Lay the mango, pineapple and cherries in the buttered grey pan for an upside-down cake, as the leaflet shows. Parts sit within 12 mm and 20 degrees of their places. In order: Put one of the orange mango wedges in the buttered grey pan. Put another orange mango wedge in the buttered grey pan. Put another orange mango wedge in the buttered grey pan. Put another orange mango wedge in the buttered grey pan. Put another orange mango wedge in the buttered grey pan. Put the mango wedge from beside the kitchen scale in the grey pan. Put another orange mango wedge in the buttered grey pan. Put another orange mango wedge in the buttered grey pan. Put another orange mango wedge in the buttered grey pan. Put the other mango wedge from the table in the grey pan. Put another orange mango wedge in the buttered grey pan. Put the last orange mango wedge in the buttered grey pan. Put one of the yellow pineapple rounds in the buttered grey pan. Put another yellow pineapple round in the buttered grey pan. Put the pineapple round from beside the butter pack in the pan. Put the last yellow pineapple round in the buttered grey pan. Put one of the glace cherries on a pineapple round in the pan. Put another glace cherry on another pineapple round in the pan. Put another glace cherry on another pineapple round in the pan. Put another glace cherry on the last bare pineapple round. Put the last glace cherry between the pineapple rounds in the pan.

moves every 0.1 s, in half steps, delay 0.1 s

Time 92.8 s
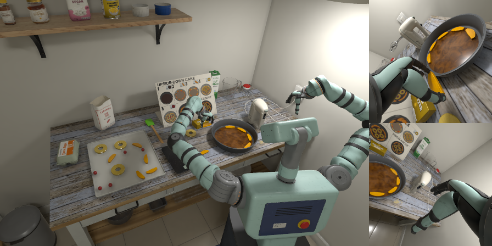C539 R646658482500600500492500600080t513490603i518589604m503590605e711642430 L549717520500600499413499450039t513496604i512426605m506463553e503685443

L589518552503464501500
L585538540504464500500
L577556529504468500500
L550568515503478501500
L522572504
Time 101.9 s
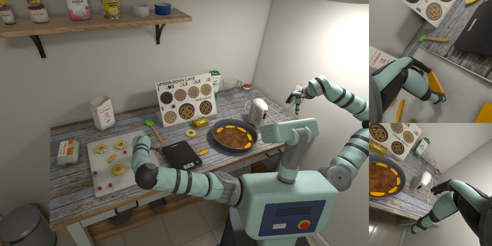C539 R646658482500600500491500600080t513490603i518589604m503590605e711643430 L456729463500600500519500402039t513496605i513426605m506464555e475663372

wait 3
Lm500499499
hold
hold
L508474503
L519454511500502500500
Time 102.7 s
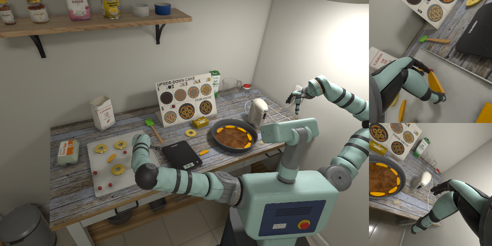C539 R645658482500600500491500600080t513490603i518589604m503590605e711643430 L456727463500600500519500402039t513496605i512426605m506463553e475662371

L538448528500504500500
L561452546500504500500
L578464557501506502500
L587478562501506502500
L591488562500506500500
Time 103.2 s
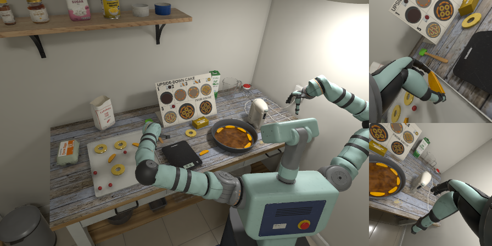C539 R646658482500600500492500600080t513490603i518589604m503590605e711643430 L471717474499600500515500401039t513496605i512426605m506463553e474663377

L592494559502506499500
L595496555502506499500
L598496552t499493500i501508500e507514577
L598496549500504500500
L600494548500506500500
